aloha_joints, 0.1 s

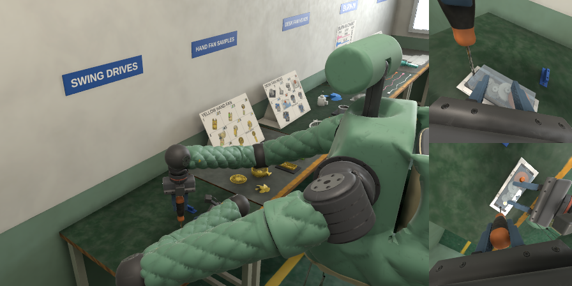R joints 53 24 -61 115 -119 113 130, 641 12 183, 0 -1 -100, -81 -58 0, 29. L joints 62 22 -103 120 3 -103 -74, 621 -56 65, 81 11 -57, 14 -99 0, 48. Torso joints 738. Base. Camera 14 1001 1022, 39 -80 -45, -90 -44 0
[1.081, 0.383, -1.790, 2.090, 0.055, -1.803, -1.285, 0.44, 0.923, 0.413, -1.057, 1.999, -2.071, 1.980, 2.274, 0.26, 0.738, 0.000, 0.000, 0.000]

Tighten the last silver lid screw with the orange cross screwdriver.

[1.080, 0.383, -1.789, 2.090, 0.058, -1.802, -1.284, 0.44, 0.960, 0.426, -1.085, 2.002, -2.035, 1.959, 2.252, 0.00, 0.737, 0.000, 0.000, 0.000]
